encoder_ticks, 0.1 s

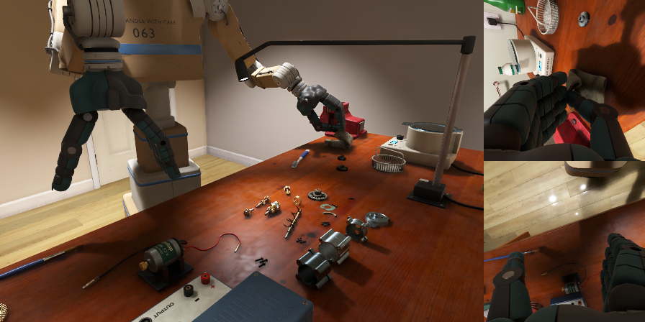R joints 53 14 57 16 -108 -82, 661 -242 888, 0 0 -100, 0 100 0, 156, tips 0 -96 181, 43 93 184, 14 93 184, -14 93 184, -43 93 184. L joints -14 39 117 -4 -67 59, 449 545 844, 59 50 -63, -48 -40 -78, 0, tips 0 15 180, 43 -5 184, 14 -6 184, -14 -6 184, -43 -5 184. Torso joints 528. Camera 1247 -300 1094, -83 46 -33, 48 87 0
2646,2208,2701,2229,824,1112,156,0,-96,181,43,93,184,14,93,184,-14,93,184,-43,93,184,1884,2493,3384,2001,1285,2724,0,0,15,180,43,-5,184,14,-6,184,-14,-6,184,-43,-5,184,528

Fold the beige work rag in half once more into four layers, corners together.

2646,2208,2701,2229,824,1112,156,0,-96,181,43,93,184,14,93,184,-14,93,184,-43,93,184,1874,2482,3387,2006,1288,2713,0,0,-3,172,43,3,180,14,3,180,-14,3,180,-43,3,180,527
